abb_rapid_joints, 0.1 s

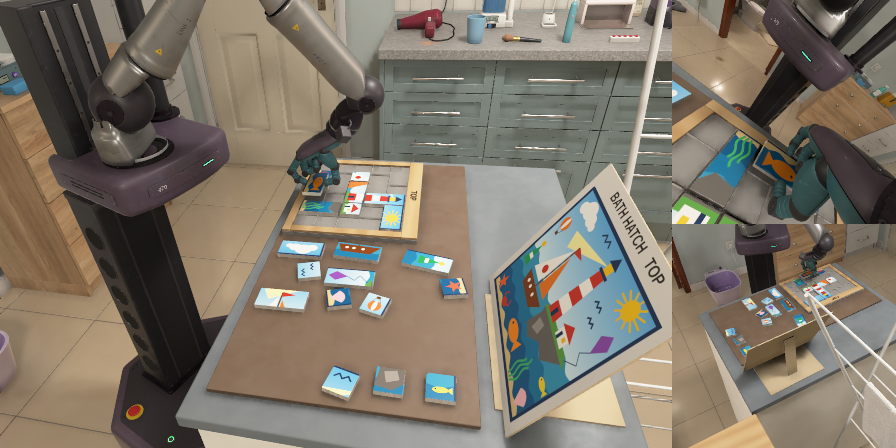R joints -31 46 11 97 3 73 -163, 319 238 36, 0 0 -100, -92 -39 0, 23, tips 17 21 106, 17 72 108, 7 45 62, -10 43 56, -22 42 51. Torso joints 718. Camera 883 -477 579, -48 66 -58, 83 55 -5
MoveAbsJ [-31.3,45.6,11.0,97.1,3.4,73.1,-163.4], vmax, fine, tool0;
g_MoveTo 22.6;
Set_thumb [16.7,20.7,106.5];
Set_index [16.9,71.9,107.6];
Set_middle [6.6,44.6,62.4];
Set_ring [-10.1,43.2,55.6];
Set_little [-22.1,41.9,51.1];
Set_torso [717.7];

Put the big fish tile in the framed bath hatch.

MoveAbsJ [-31.3,46.5,11.0,96.7,3.4,72.6,-163.4], vmax, fine, tool0;
g_MoveTo 7.5;
Set_thumb [17.1,30.2,103.3];
Set_index [18.7,61.7,104.1];
Set_middle [6.6,44.6,62.3];
Set_ring [-10.2,43.4,55.3];
Set_little [-21.7,41.9,51.2];
